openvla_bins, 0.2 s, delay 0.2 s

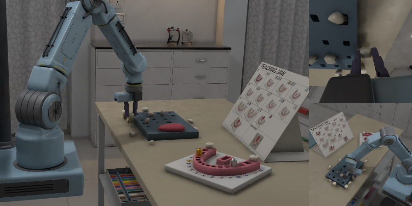R -83 39 1760, -2 97 23, -86 10 -50, 24. Base. Camera 494, 3 -97 -23

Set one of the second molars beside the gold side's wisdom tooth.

143 127 102 129 95 120 71 128 128 128
